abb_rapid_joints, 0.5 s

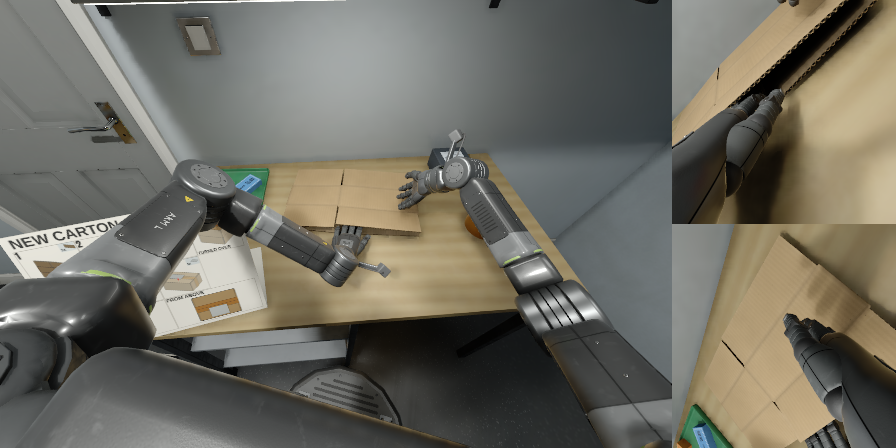R joints 51 14 -42 65 62 -60 104, 625 5 154, 12 96 -26, 47 -29 -83, 30, tips 55 104 74, 27 143 97, 4 153 102, -26 148 92, -40 123 85. L joints 72 20 -123 95 14 -66 117, 462 68 -27, 14 1 -99, -99 -3 -14, 30, tips 55 -104 74, 27 -143 97, 4 -155 99, -17 -145 97, -40 -123 85. Torso joints 379. Base. Head 14 52. Camera 65 18 645, 60 15 -79, 24 -97 0
T_ROB_R: MoveAbsJ [51.1,13.8,-42.0,64.6,62.0,-60.3,104.5], vmax, fine, tool0;
T_ROB_R: g_MoveTo 29.6;
T_ROB_R: Set_thumb [55.1,103.7,74.1];
T_ROB_R: Set_index [26.9,143.3,97.1];
T_ROB_R: Set_middle [4.1,153.3,101.8];
T_ROB_R: Set_ring [-26.1,148.2,92.0];
T_ROB_R: Set_little [-39.8,122.6,85.4];
T_ROB_L: MoveAbsJ [72.3,19.9,-123.3,95.4,14.3,-66.4,117.1], vmax, fine, tool0;
T_ROB_L: g_MoveTo 30.4;
T_ROB_L: Set_thumb [55.4,-104.1,73.9];
T_ROB_L: Set_index [27.1,-143.5,96.5];
T_ROB_L: Set_middle [4.2,-155.5,99.3];
T_ROB_L: Set_ring [-17.5,-144.7,97.0];
T_ROB_L: Set_little [-39.6,-122.7,84.9];
Set_torso [379.4];
Set_base [0.0,0.0,0.0];
Set_head [13.7,51.7];

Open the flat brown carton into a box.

T_ROB_R: MoveAbsJ [51.2,21.1,-38.2,62.3,67.5,-66.3,96.9], vmax, fine, tool0;
T_ROB_R: g_MoveTo 29.8;
T_ROB_R: Set_thumb [55.8,103.5,74.2];
T_ROB_R: Set_middle [4.4,154.1,101.2];
T_ROB_R: Set_ring [-17.9,144.6,97.3];
T_ROB_R: Set_little [-40.1,122.3,85.3];
T_ROB_L: MoveAbsJ [72.4,19.9,-123.3,94.8,16.5,-64.7,116.0], vmax, fine, tool0;
T_ROB_L: g_MoveTo 15.4;
T_ROB_L: Set_thumb [55.1,-103.7,74.1];
T_ROB_L: Set_index [26.1,-142.4,98.5];
T_ROB_L: Set_middle [6.3,-145.3,109.6];
T_ROB_L: Set_ring [-18.7,-141.2,101.3];
T_ROB_L: Set_little [-39.6,-122.8,84.8];
